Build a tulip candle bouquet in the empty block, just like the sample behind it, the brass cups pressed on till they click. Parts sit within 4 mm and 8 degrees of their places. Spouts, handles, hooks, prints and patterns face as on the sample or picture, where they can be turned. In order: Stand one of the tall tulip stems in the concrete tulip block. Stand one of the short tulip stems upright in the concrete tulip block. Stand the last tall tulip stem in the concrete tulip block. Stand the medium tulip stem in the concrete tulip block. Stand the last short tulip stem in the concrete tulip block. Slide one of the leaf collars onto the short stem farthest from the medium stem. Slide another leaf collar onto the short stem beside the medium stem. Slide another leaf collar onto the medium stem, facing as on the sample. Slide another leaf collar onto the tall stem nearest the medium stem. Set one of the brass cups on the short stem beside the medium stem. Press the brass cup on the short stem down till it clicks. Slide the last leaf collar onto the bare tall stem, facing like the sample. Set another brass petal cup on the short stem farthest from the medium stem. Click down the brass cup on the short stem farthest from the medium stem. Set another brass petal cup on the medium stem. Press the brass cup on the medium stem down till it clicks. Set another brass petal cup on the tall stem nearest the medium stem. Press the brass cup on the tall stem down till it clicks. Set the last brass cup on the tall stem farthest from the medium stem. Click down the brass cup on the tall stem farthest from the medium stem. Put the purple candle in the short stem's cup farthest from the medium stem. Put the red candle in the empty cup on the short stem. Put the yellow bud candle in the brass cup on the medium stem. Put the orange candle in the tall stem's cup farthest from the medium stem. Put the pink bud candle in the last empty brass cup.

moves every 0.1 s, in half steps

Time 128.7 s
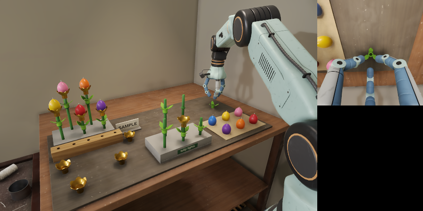C524 R570599486499600500506500600031t500477646i520511646m480512646e569513401

R500540504501500497500
R500522500
R500508500500500500500
hold
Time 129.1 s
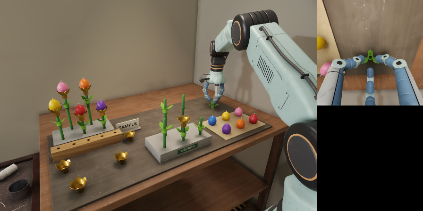C524 R571603486500600500506500600031t500477646i520511646m480512646e569516402

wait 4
R498498501
hold
hold
hold
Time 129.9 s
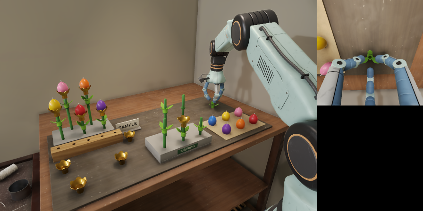C524 R570602486500600500506500600031t500477646i520511646m480512646e569516402

R499516498
R499530498
R498534501
R500532500t500505500i495497500m505497500
